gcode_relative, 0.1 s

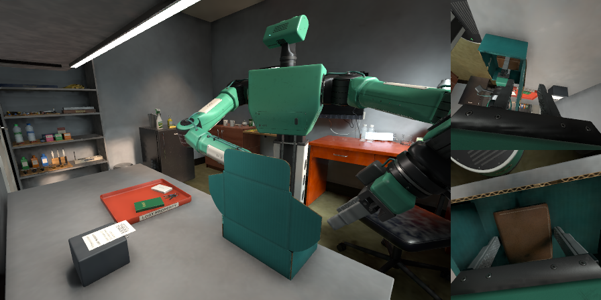R 553 59 25, -1 -1 -100, 26 96 -1, 102. L 691 270 215, -16 -63 -76, 97 -25 0, 44. Base. Camera 1099 256 429, -84 -48 -23, -49 87 -2

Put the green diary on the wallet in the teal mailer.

T1 G91 G1 X-1.0 Y-3.0 Z23.8
